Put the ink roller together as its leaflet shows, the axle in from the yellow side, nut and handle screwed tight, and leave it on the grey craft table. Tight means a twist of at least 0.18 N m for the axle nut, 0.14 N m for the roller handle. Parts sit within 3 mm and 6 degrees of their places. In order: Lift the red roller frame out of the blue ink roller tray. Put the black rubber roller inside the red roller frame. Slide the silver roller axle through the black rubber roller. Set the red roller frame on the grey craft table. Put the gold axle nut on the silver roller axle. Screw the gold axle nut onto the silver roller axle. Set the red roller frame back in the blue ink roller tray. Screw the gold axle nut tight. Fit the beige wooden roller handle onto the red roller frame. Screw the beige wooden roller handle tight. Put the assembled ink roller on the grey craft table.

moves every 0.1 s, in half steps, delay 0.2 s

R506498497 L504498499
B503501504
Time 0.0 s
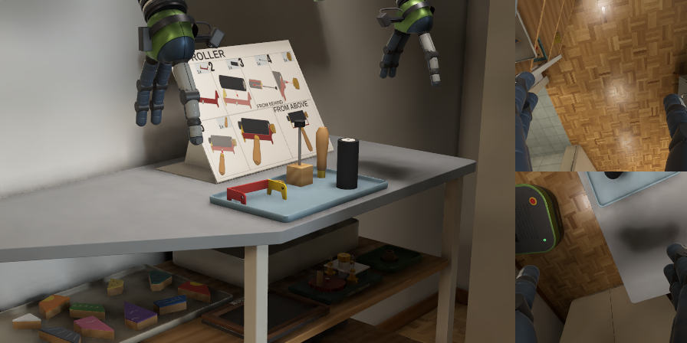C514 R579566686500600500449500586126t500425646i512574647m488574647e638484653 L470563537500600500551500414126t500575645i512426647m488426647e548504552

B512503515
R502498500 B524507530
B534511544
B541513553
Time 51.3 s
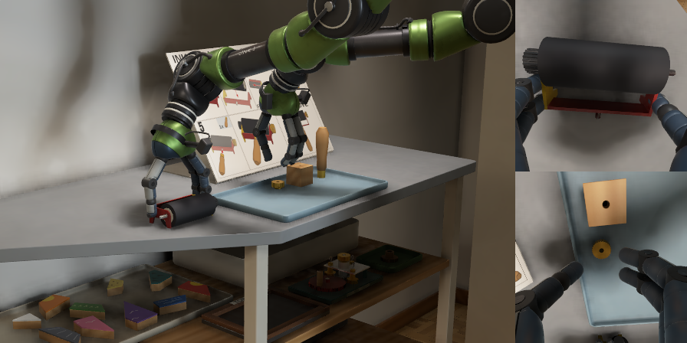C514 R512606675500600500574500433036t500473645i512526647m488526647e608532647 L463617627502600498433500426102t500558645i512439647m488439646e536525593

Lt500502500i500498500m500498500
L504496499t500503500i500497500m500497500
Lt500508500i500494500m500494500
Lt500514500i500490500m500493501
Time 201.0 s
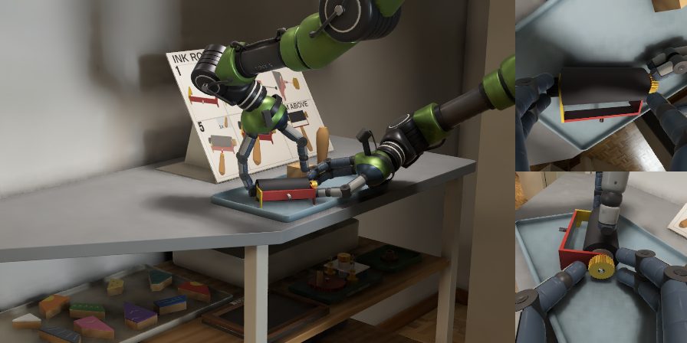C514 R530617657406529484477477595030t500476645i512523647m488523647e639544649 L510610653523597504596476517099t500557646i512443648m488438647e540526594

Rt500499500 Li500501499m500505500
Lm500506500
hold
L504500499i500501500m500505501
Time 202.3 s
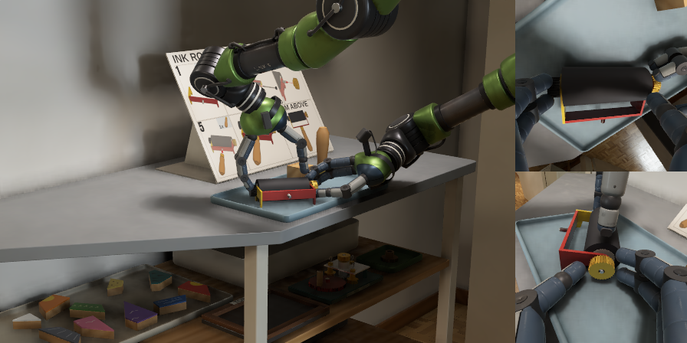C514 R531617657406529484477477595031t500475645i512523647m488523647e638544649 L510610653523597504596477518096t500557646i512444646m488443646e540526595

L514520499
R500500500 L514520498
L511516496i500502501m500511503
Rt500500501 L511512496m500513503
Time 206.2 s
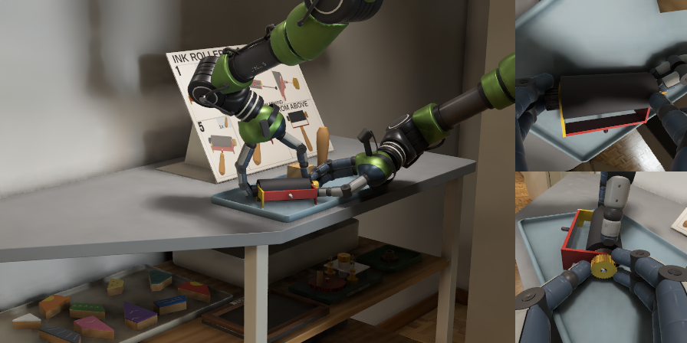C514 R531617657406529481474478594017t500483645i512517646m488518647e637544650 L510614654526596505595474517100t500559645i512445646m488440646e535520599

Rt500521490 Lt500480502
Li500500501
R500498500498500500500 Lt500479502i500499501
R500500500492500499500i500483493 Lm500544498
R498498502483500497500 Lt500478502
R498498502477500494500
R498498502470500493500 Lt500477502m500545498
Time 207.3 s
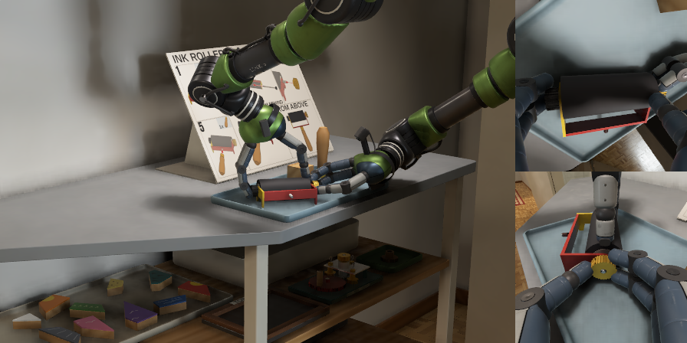C514 R531617657407528475474501597015t500484644i512515645m488517647e630541655 L510614654526596505595474517100t500559645i512444647m488440646e535520599

R498500502479500494500
Ri500486495m500479491 Lt500475502m500546497
hold
hold
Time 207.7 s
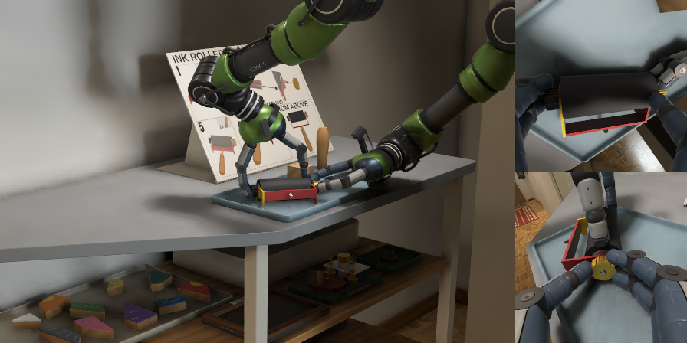C514 R531617657408527471474514596015t500484644i512514645m488517647e623537661 L510614654526596505595474517100t500559645i512444647m488440646e535520599

R500500500496500499500 Lt500474502
R502500500491500497500
R502500500489500496500e455470532
R504500499487500494500e449464536 Lt500473502
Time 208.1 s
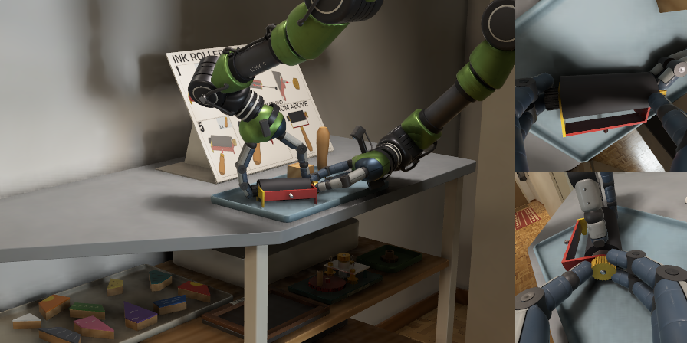C514 R531617657408527470474516595015t500484644i512514645m488517647e621536662 L510614654526596505595474517099t500559645i512444647m488440646e535520599

R504498499
Re480486514 Li500501499
hold
L519526494t500472501
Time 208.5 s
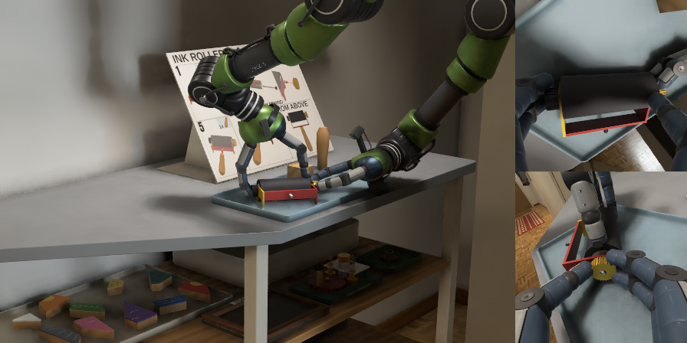C514 R531617657409527469474521594015t500484644i512514645m488517647e614531667 L510614654526596505595473517099t500559645i512444647m488440646e535521599

hold
Li500499500
Lt500472501
hold
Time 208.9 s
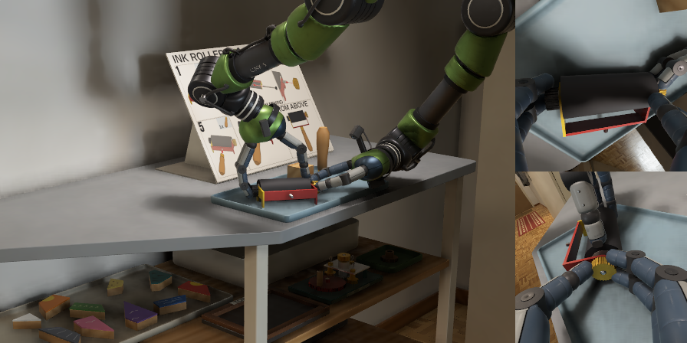C514 R531617657409528469474521594015t500484644i512514645m488517647e614531667 L510614654526596505595473517099t500558645i512444646m488440646e535521599

Ri500488496m500478490 Lt500471501
hold
Li500499500
Li500499501
hold
Li500500501
hold
Rt500516494i500491497m500483493
Rt500505498i500497499m500494498 Li500501500
Rt500499500i500501500m500501500
Rt500498500i500502500m500502500
Rt500497500i500503500m500503500 Li500501500
Rt500496500i500504500m500503500
Rm500503500
Rt500499500i500502500 Lt500471501
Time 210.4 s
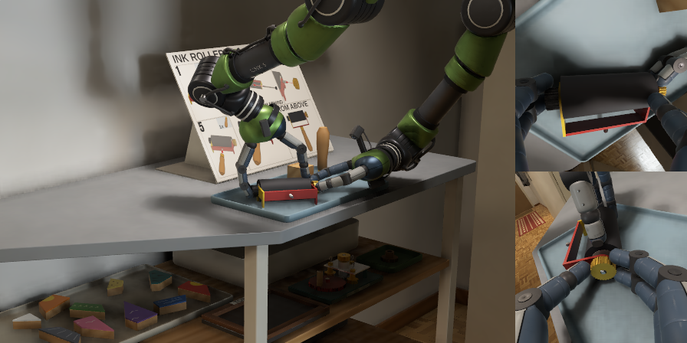C514 R531617657409528469474521594023t500480645i512518646m488521647e614531667 L510614654526596505595473517099t500558645i512444647m488440646e535521598

hold
Li500501499
hold
Ri500499500
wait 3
R502502502509500503500t500499500i500502500m500502500e545532469 Li500499501
R506500501515500503500t500498500i500503500m500501499
R508500501521500506500t500497501i500504501
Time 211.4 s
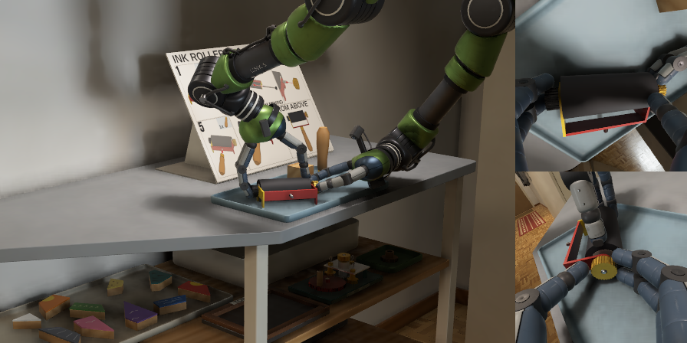C514 R531617657409528469474521594025t500479645i512519646m488523647e616532666 L510614654526596505595473517098t500558645i512445646m488440646e535521598

R508498501528500509500
R504500501532500510500 Lt500471501
R502500500535500512500
R502500498535500512500
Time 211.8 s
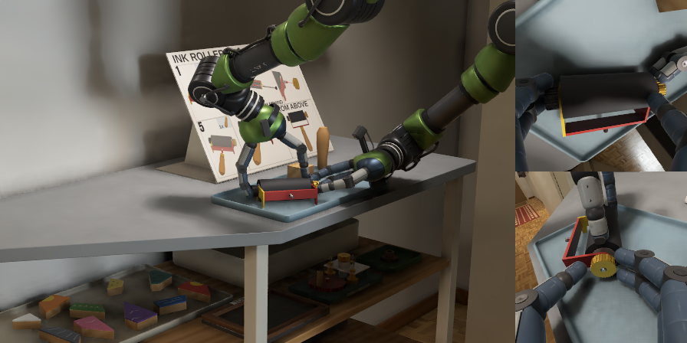C514 R532617657408528472473507596030t500476645i512523646m488524646e629540656 L510614654526596505595473517099t500558645i512444647m488440646e535521599

R504500497534500510500
R504500499530502507500
R502500502519502505500
Li500500499
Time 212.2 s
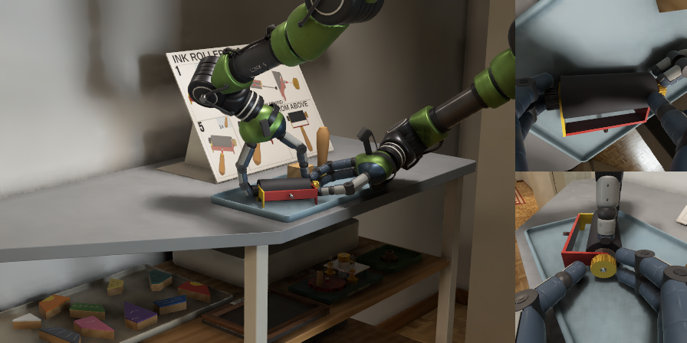C514 R532617657406528479474482595030t500476646i512523647m488524646e636543651 L510614654526596505595473517098t500558645i512444647m488440646e535521599

hold
hold
Lt500471501
hold
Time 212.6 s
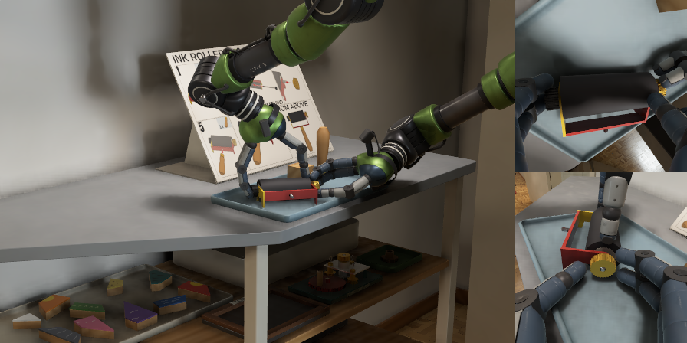C514 R532617657406528481474478594030t500476646i512523647m488524646e637543650 L510614654526596505595473517098t500558645i512444646m488440646e535521599

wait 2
R504498501
Li500500501
hold
R500500500
R500500500
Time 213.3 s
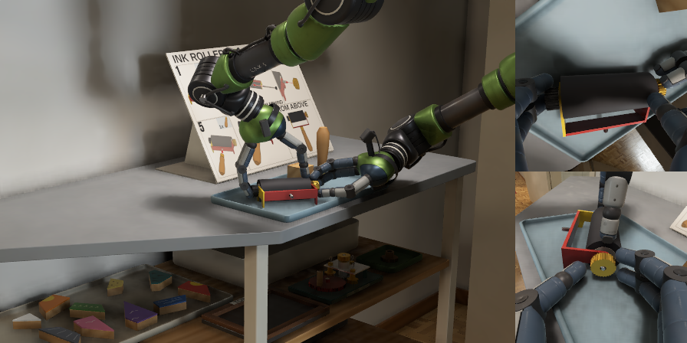C514 R532617657406528481474479594030t500476646i512523647m488524646e638544650 L510614654526596505595473517098t500557645i512444647m488440646e535521599

Rt500501500i500499500
Rt500505500i500495500m500496500
R498500500
Rt500505500i500495500m500496500
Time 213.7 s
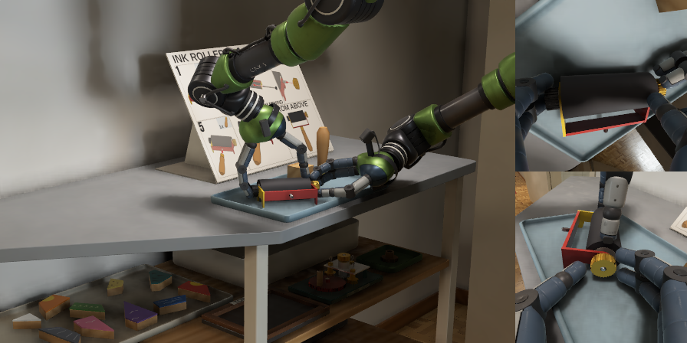C514 R532617657406528481474479594028t500477646i512522647m488523646e638543650 L510614654526596505595473517098t500557645i512444647m488440646e535521599

Rt500505500i500495500m500496500 Lt500470500
Rt500505500i500495500m500496500 Li500501499
Rt500500499i500500499m500496500
Rt500505498i500496498m500497499
Rt500514494i500489496m500491497 Lt500472501
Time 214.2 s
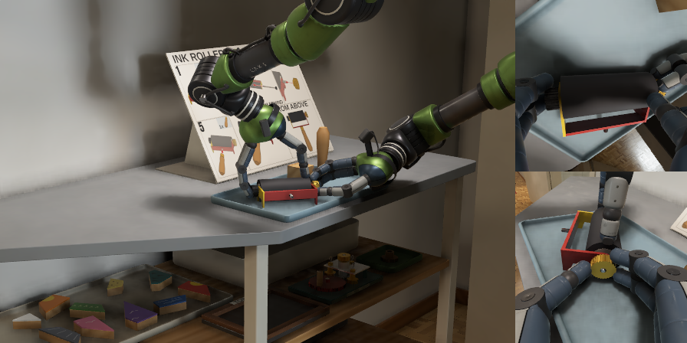C514 R532617657406528481474479594019t500482645i512517646m488518647e637543650 L510613654526596505595473517097t500556645i512445646m488440646e535521599

Rt500521491i500484494m500486494
Rt500517493i500487495m500488495 Li500499500
Rt500515494i500487496
Rm500489496 Lt500473501
R502500502494498499500
R502500502483498497500 Li500499500
R503500504475500494500 Li500499501
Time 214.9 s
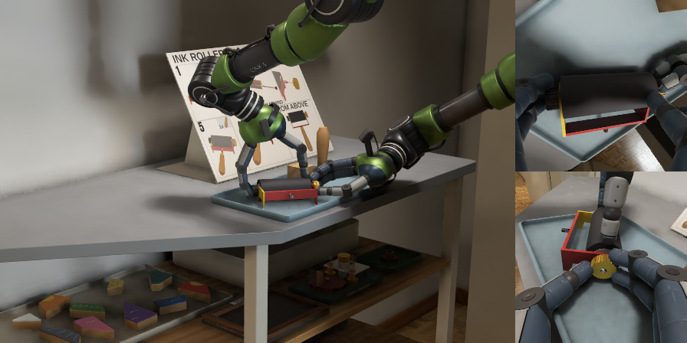C514 R532617657406527480474480595016t500484645i512516646m488518646e637543650 L510613654526596506595473517097t500556645i512444646m488440646e535521599

R503500504470500493500
R505500503477500494500t500518492i500486494m500487495
Rt500520491i500484494m500485494
Rt500522489i500483493m500483493 Li500501500m500546496
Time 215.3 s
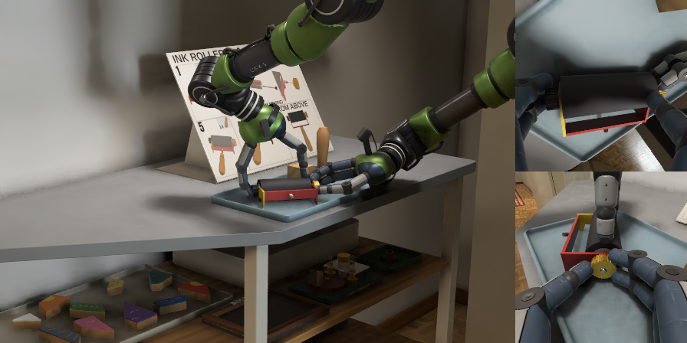C514 R532617657407527476474495596016t500483645i512516646m488518646e632541654 L510613654526596505595473517098t500557645i512443647m488440646e535521599

Lt500474502
hold
Rt500522490
R504500501491500497500
R505502503481498493500
R505500503474498490500
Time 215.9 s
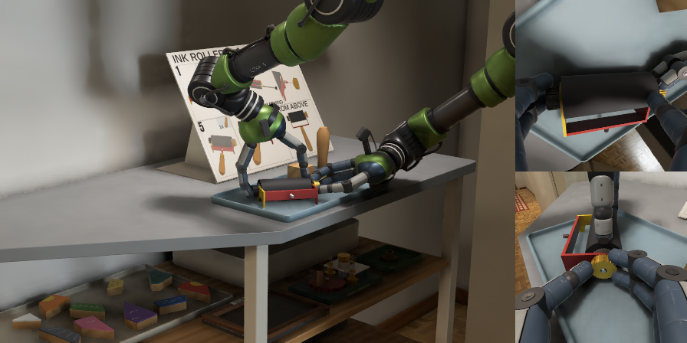C514 R532617657407527475474497596016t500484645i512516646m488518646e631541655 L510613654527596506595473517098t500557646i512444647m488441646e535521599

R505500503470498489500
R505500503476500492500
R505500503485500495500 Lt500473501
hold
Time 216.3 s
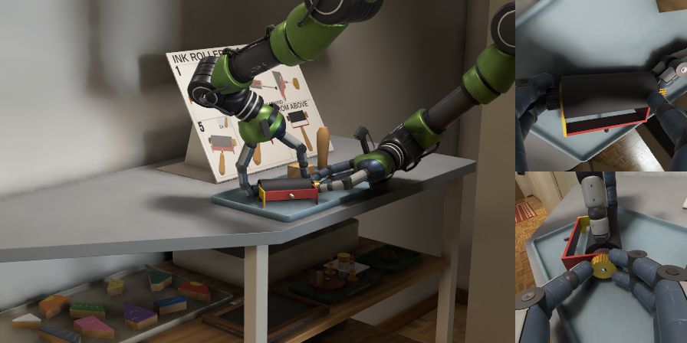C514 R532617657409527470473514595015t500484645i512515646m488518646e623537661 L510613654527596506595473517098t500557646i512444647m488441646e535521599

hold
hold
R502498502500500500500
Ri500486495m500482493
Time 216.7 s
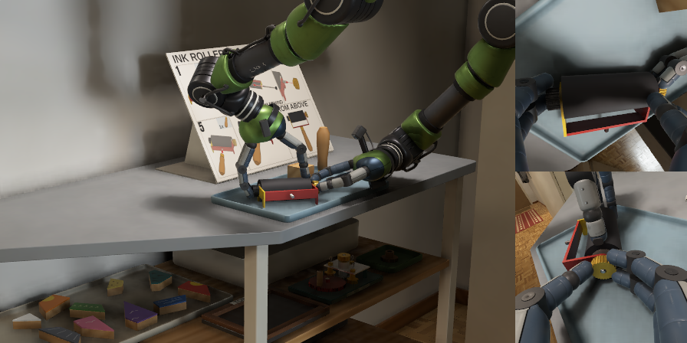C514 R532617657409527470473517595015t500484645i512514645m488518646e621536662 L510613654527596506595473517098t500557646i512444647m488441646e535521599

hold
hold
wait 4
Rt500520491i500488495m500483493 Lt500473500
Rt500509496i500494498m500492497
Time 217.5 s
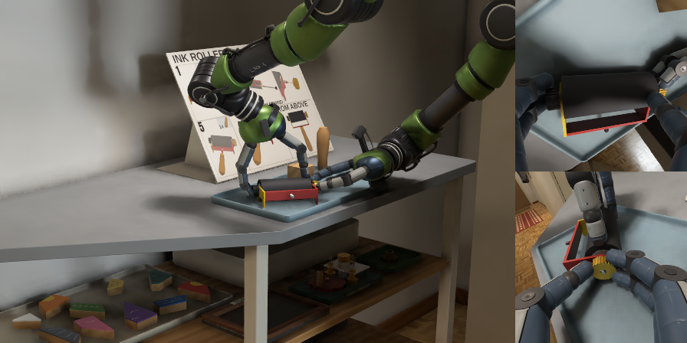C514 R532617657409527470473517595020t500481645i512516646m488520646e622536662 L510614654526596505595473517097t500557645i512444647m488441646e535521599

Rt500499500i500501500m500501500
Rt500498500i500502500m500502500
Rt500498500i500503500m500503500
Rt500497500i500504500m500504500
Rt500495500i500507500m500504500 Lt500473501
Rt500495500i500507500m500502500
Ri500504500
hold
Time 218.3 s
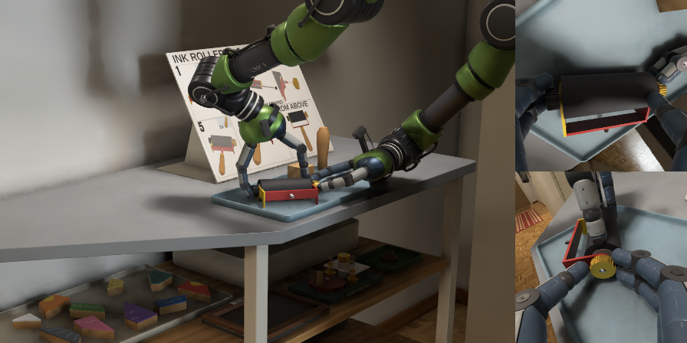C514 R532617657409527470473517595029t500477645i512521646m488524646e622536662 L510614654526596505595473517097t500557645i512444647m488441646e535521599

hold
R502500500509500503500
R504504499521498506500
R504506497530498509500
R504504497534500508500
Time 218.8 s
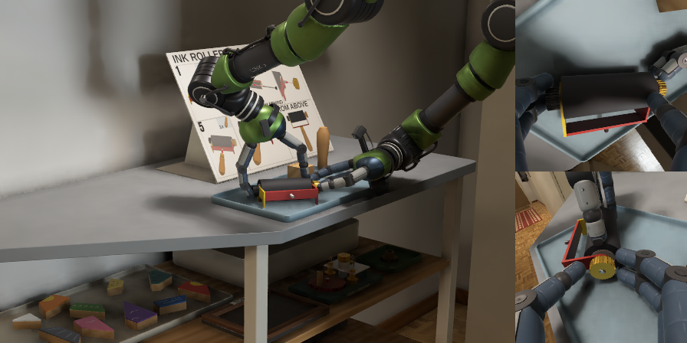C514 R532617657408528471472509596031t500475645i512523646m488524646e625538660 L510614654527596505595473517097t500557645i512444647m488441646e535521599

R502502498534500508500
R502502500534500508500
R500500502525500506500
hold
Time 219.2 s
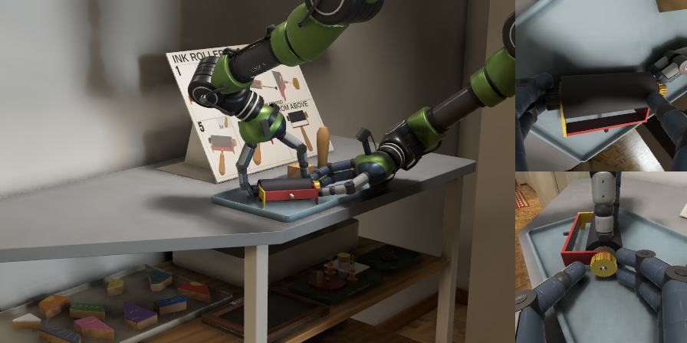C514 R532618657407529476472490596031t500475645i512523646m488524646e633542654 L510614654526596506595473517097t500557645i512444647m488441646e535521599

Li500500499
R502500500
R502500500
Rt500501500m500499500 Lt500473502
R502500500500500502500t500504500i500496500m500496500
hold
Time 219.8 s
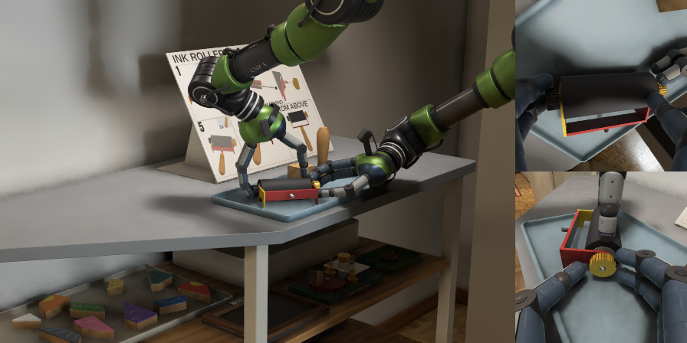C514 R532618657407529478473484595031t500475645i512523646m488523646e635543652 L510614654526596505595473517097t500557645i512444646m488441646e535521599

Rt500504500m500496500
Rt500504500i500496500m500496500
Rt500504500m500496500 Lt500473501i500500501
Rt500504500i500501500m500496500
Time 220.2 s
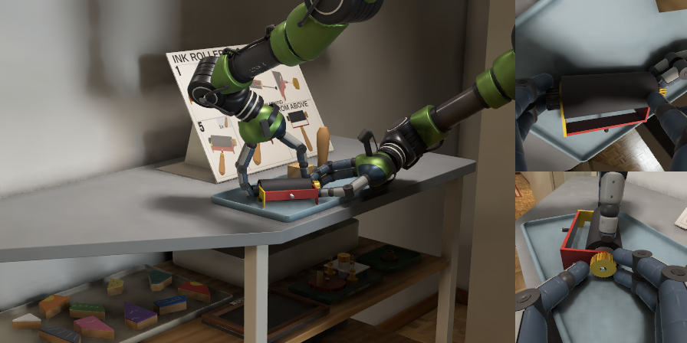C514 R532618657407528478473483595022t500480645i512520646m488519646e635543652 L510613654527596506595473517097t500557646i512444646m488441646e535521599

Rt500499500m500495500
Rt500501500i500498500m500499500
Rt500510496i500490497m500493497
Rt500516494i500487496m500489495
Rt500514494
Rt500515494i500488496m500488496
Ri500487496
Rt500515494
Rm500487495
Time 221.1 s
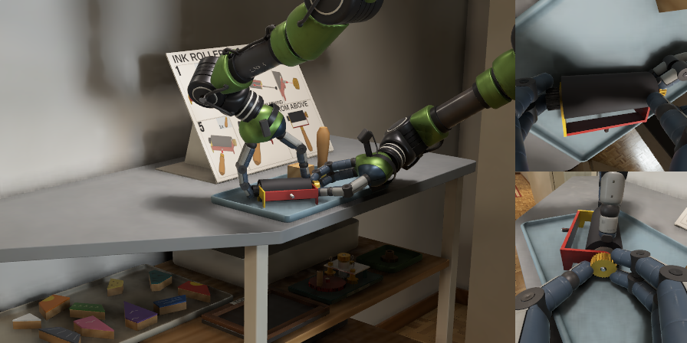C514 R532618657407528478473484595016t500484644i512518646m488516646e635543652 L510613654527596506595473517098t500557646i512444647m488441646e535521599

Rt500516493i500486495
R502500502491500497500 Lt500473500
R502500502479500494500
R503500504468500492500t500517493i500485495m500486495
R505498503466500492500t500517492m500486494
R505498503473500495500t500519491i500484494m500485493
Rt500520490i500483493m500485493
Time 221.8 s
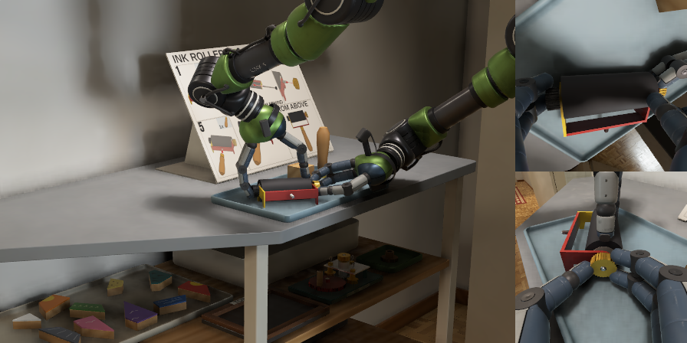C514 R532618657408528475473497596016t500484644i512518646m488515646e629540656 L510614654527596506595473517097t500557645i512444647m488441646e535521599

Rm500485494
hold
Rt500520491i500483494 Lt500472501
hold
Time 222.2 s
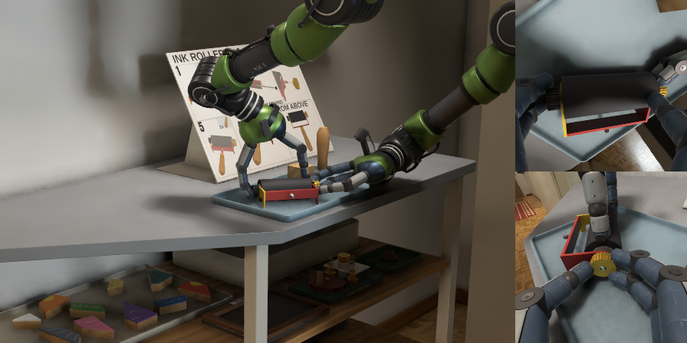C514 R532618657408527472473506596015t500484644i512518646m488514646e626539658 L510614654526596505595473517098t500557645i512444647m488441646e535521598

R504498501495498497500
R504496501489498496500
R503496504483498495500
R503494504481500495500
R502494502483500497500
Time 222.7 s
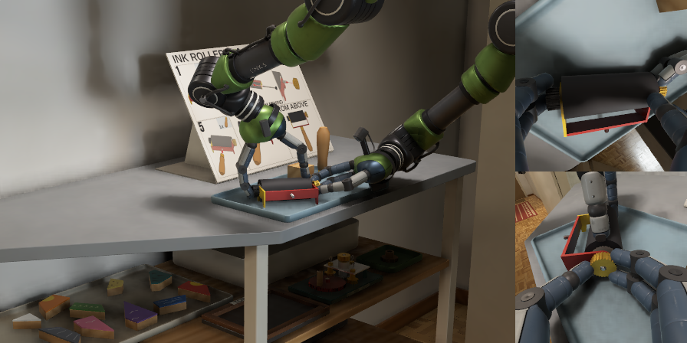C514 R532618657409528471472510596015t500484644i512518646m488515646e623537661 L510614654527596505595473517098t500557645i512444647m488441646e535521599

hold
L517526495
hold
hold
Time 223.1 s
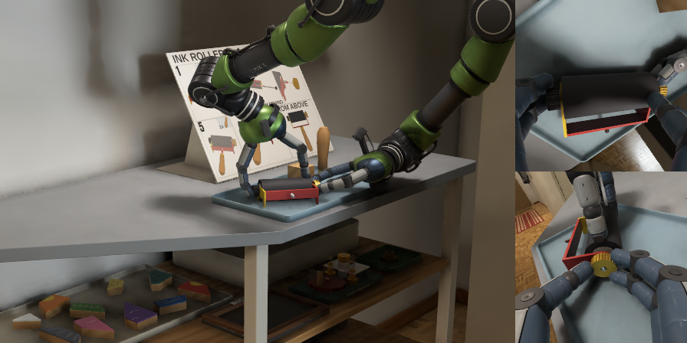C514 R532618657409527469473518595015t500484644i512518646m488515646e617533665 L510614654527596505595473517098t500557645i512444647m488442646e535521598

R502494502t500513495i500489496m500489496e515510491
R502492502t500503499i500497499m500497499e527518483
Rt500499500i500501500m500501500e526516485
R502492502t500498500i500502500m500502500e513506492
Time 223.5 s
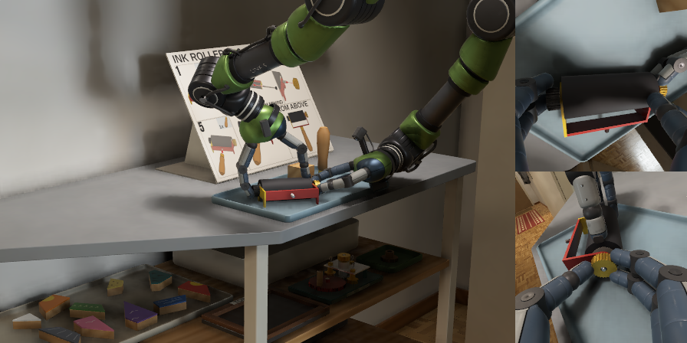C514 R532617657409527469473518595016t500484644i512518646m488516647e619534664 L510614654527596505595473517098t500557645i512444647m488441646e535521598

Rt500497500i500504500m500502499e504500497
R502496500t500495500i500506500m500504499
R504496499t500492500i500506500m500507499
R504492499m500507500 Lm500545497
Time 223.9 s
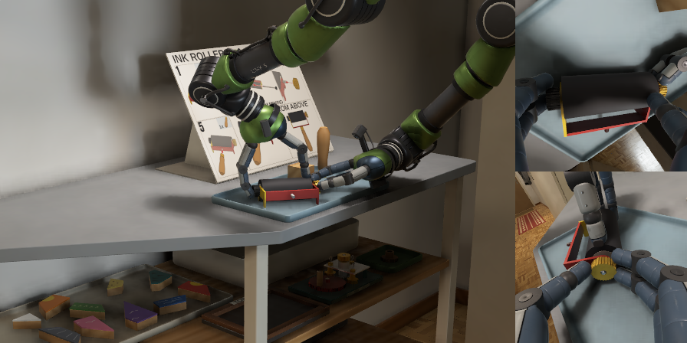C514 R532616657409527468473518594024t500480645i512521646m488521647e621536663 L511614654527596505595473517098t500557645i512444647m488441646e535521598

R503484504495504507500t500495501i500503501m500504500
R499474506490506514500m500501500
R500466502490506512500
R501462492
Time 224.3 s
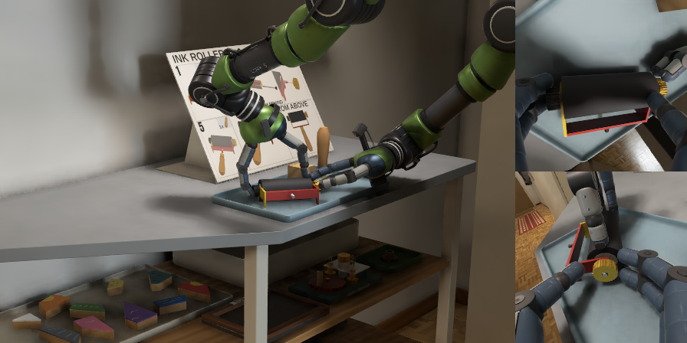C514 R532614657408524469473519594036t500473645i512526646m488527646e623537661 L511614654526596505595473517098t500557645i512444647m488441646e535521598

R505470481
R506478477
R505488483 Lt500473502
hold
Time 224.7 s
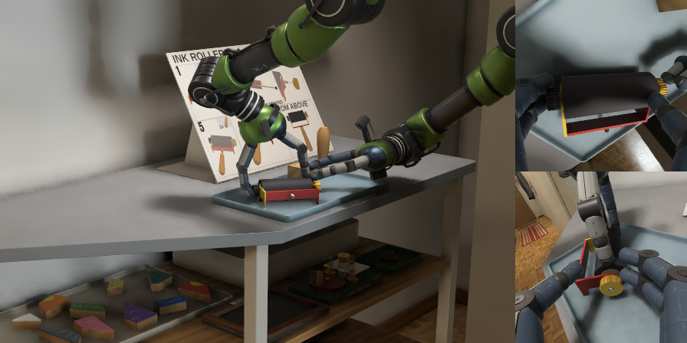C514 R532608655407520470474521594037t500472646i512527647m488527646e632542655 L511614654526596506595473517098t500557645i512444647m488441646e535521598

hold
R500500500
hold
Lt500472501
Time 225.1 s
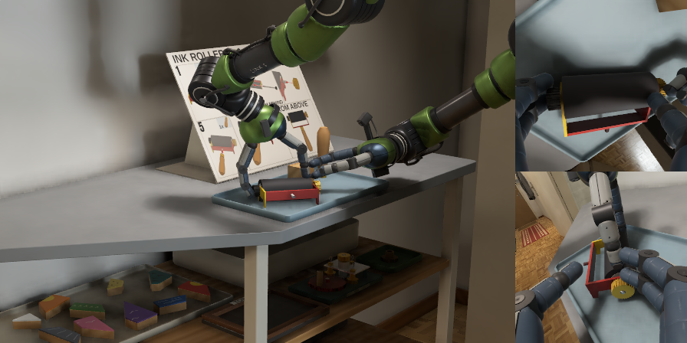C514 R532608654407520470474521594037t500472646i512526647m488527646e634542653 L510614654527596505595473517098t500558646i512444647m488442646e535521598

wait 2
R502502502
R502506502
R502508502 Lt500471501
R502508502
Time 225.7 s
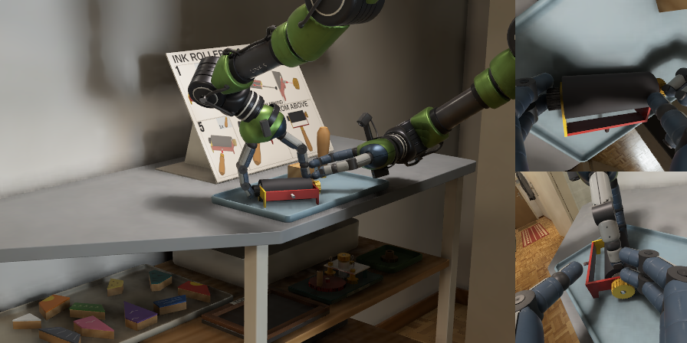C514 R532608654407520470474521594037t500472646i512527647m488527646e633542654 L511614654527596506595473517098t500558646i512444647m488442646e535521598

R502508500
R502506500
hold
Lt500471500
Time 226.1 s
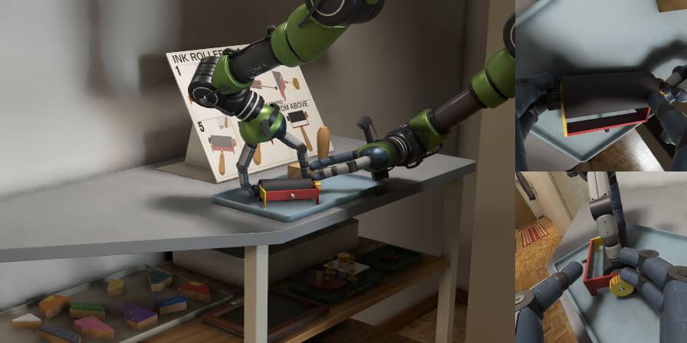C514 R532609654407519470474521594037t500472646i512526647m488527646e631541655 L511614654527596506595473517098t500558646i512444647m488442646e535521598

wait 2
R502506500
R502510500 Lt500471500
R502510500
R502510498m500500501
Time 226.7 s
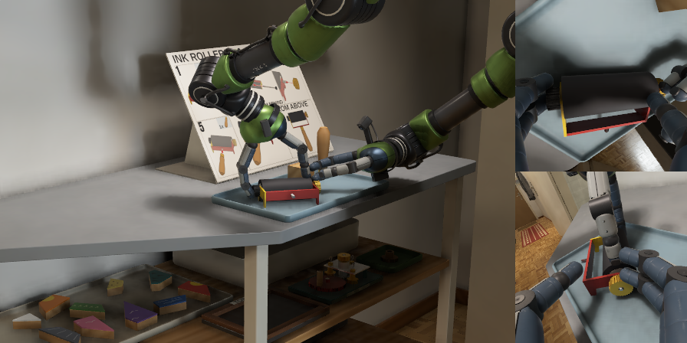C514 R532610654406519470474521594037t500472646i512526647m488526646e630541655 L511614654527596505595473517097t500557645i512444647m488441646e535521598

R504510497m500501501
hold
Li500500499
Rm500502501
